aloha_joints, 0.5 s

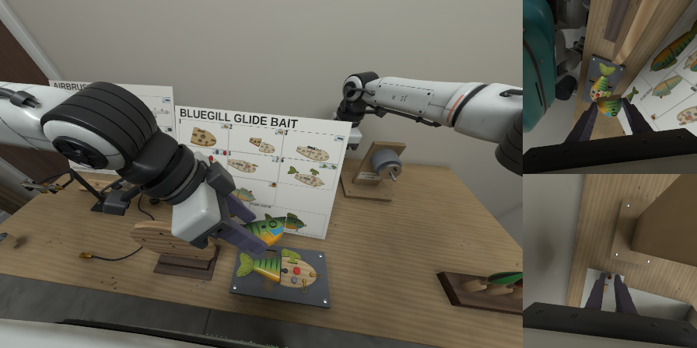R joints 98 16 -113 50 -70 80 -63, 614 -173 44, -1 0 -100, -100 -6 1, 21. L joints 112 50 -97 141 100 -57 -150, 298 43 147, 10 -47 -88, 89 44 -14, 58. Torso joints 388. Base. Head 7 46. Camera 150 10 459, 69 8 -72, 12 -99 0
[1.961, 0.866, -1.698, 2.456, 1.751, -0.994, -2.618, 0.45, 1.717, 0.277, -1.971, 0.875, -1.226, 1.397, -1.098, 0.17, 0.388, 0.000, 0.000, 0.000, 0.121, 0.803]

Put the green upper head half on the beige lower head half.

[1.770, 0.699, -1.822, 2.464, 1.388, -0.834, -2.837, 0.37, 1.720, 0.278, -1.970, 0.877, -1.225, 1.400, -1.097, 0.17, 0.387, 0.000, 0.000, 0.000, 0.119, 0.804]
